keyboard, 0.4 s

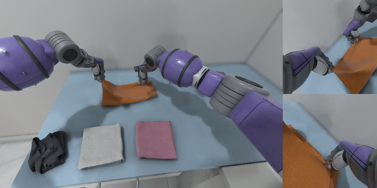R 6 431 512, 2 100 -4, -38 4 93, 0, tips 15 38 124, 22 52 126, 4 50 125, -13 47 122. L -186 348 434, 0 100 0, -22 0 -98, 0, tips 14 -44 124, 22 -52 126, 4 -43 123, -13 -47 122. Base. Head -6 46. Camera 1270, 0 72 70, 100 0 0

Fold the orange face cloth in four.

R> d4 r18 s6 e2
